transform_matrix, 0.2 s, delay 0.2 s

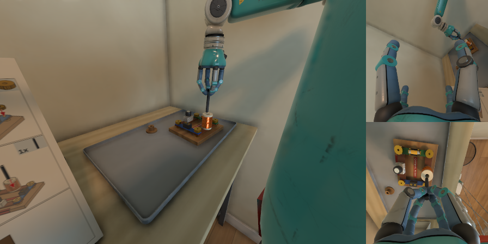R 330 -464 177, 1 -1 -100, -71 70 -1, 4, tips 0 -8 123, 7 0 123, 0 10 123, -11 0 123. L 339 -20 424, 28 -96 -7, -92 -25 -29, 126, tips 0 73 123, 73 0 123, 0 -73 123, -73 0 123. Base. Head -51 24. Camera 134 -72 253, 57 -71 -41, -78 -62 0
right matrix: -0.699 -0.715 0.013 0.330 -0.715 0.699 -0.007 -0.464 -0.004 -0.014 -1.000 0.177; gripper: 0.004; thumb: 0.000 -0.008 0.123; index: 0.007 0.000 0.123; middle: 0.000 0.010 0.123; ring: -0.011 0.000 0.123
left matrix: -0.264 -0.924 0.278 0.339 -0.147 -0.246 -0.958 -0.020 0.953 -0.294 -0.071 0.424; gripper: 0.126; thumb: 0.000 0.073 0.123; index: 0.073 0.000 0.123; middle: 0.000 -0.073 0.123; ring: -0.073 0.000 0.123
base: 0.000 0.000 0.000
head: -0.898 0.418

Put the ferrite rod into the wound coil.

right matrix: -0.699 -0.715 0.008 0.329 -0.715 0.699 -0.023 -0.472 0.011 -0.021 -1.000 0.173; gripper: 0.000; thumb: 0.000 0.004 0.116; index: -0.008 0.000 0.114; middle: -0.001 -0.007 0.113; ring: 0.005 0.000 0.113
left matrix: -0.265 -0.923 0.278 0.339 -0.147 -0.246 -0.958 -0.020 0.953 -0.295 -0.070 0.424
head: -0.896 0.416
